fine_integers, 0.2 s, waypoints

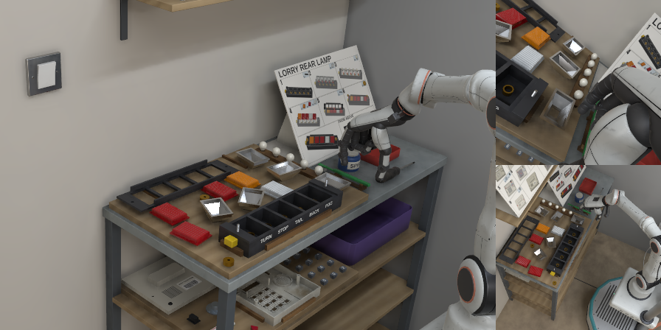R 577 -215 109, -1 0 -100, 100 9 -1, 60, tips 22 11 176, 22 122 178, 9 62 105, -14 57 94, -30 56 85. Camera -462 1258 969, 63 -63 -45, -68 -73 7
57682,-21549,10903,-21183,-23082,26,6020,2155,1061,17648,2155,12247,17787,876,6175,10549,-1398,5700,9407,-3050,5564,8472

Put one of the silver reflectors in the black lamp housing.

63883,-17907,8221,-21040,-23331,-87,6200,2140,909,17693,2132,12338,17822,848,6183,10598,-1408,5770,9412,-2999,5622,8488
